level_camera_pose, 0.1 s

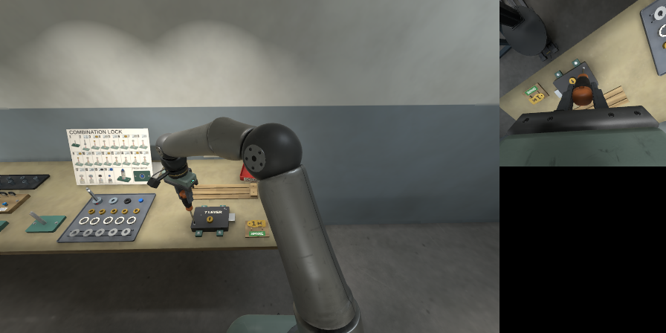R -236 537 447, 0 100 -4, -90 1 44, 31. Camera 749, 0 65 76, 100 0 0
R441634362500600496410501544031

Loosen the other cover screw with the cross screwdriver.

R440636362501600496400501492023
